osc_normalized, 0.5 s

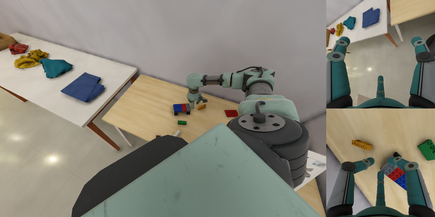R 392 -498 100, -8 -23 -97, 35 90 -24, 36, tips 0 -25 147, 23 13 147, -23 13 147. L 341 463 497, 66 -35 -66, -56 -82 -12, 142, tips 0 82 147, 71 -41 147, -71 -41 147. Base. Head -32 55. Camera 84 -35 757, 49 -31 -82, -53 -85 0

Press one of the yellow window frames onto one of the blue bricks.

[0.008, -0.004, -0.007, 0.001, 0.002, 0.000, 0.50, 0.000, 0.000, 0.000, 0.000, 0.000, 0.000, 0.000, 0.000, 0.000, 0.011, -0.006, -0.001, 0.001, 0.003, 0.000, -1.00, 0.000, 0.000, 0.000, 0.000, 0.000, 0.000, 0.000, 0.000, 0.000, -0.260, -0.218, 0.109, 0.000, 0.000]
